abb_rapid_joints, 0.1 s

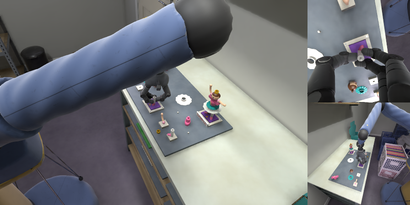R joints 118 27 -126 112 -60 18 24, 697 -112 50, -6 2 -100, -84 54 6, 0, tips 0 -12 159, 15 15 162, -15 0 156. Torso joints 600. Camera 252 -729 764, 42 59 -69, 82 -57 1
MoveAbsJ [117.6,26.9,-126.2,111.8,-59.6,17.7,24.0], vmax, fine, tool0;
g_MoveTo 0.0;
Set_thumb [0.0,-11.7,159.0];
Set_index [15.2,15.5,162.0];
Set_middle [-15.2,0.0,156.4];
Set_torso [599.5];

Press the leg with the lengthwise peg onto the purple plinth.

MoveAbsJ [117.4,26.9,-126.3,111.8,-59.5,17.5,24.0], vmax, fine, tool0;
Set_thumb [0.0,5.1,148.7];
Set_index [15.2,-9.5,146.0];
Set_middle [-15.2,-6.3,151.7];
